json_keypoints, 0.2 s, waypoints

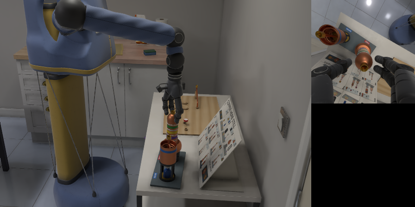R 725 -468 256, 0 2 -100, -62 78 2, 62, tips 0 -43 177, 15 42 178, -15 41 178. Base. Camera 1086 -1845 994, -28 86 -43, 95 32 2
{"arm": {"points": [725.5, -469.6, 376.4, 750.6, -499.7, 255.8, 699.4, -435.8, 257.0], "thumb": [0.0, -42.7, 176.7], "index": [15.2, 41.9, 178.4], "middle": [-15.2, 41.5, 178.2]}, "base": [0.0, 0.0, 0.000]}

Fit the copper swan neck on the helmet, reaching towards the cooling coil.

{"arm": {"points": [726.1, -467.6, 403.7, 751.6, -499.8, 283.7, 699.9, -435.3, 283.8], "thumb": [0.0, -43.1, 176.7], "index": [15.2, 42.3, 178.4], "middle": [-15.2, 41.9, 178.2]}, "base": [-0.2, 0.8, 0.001]}
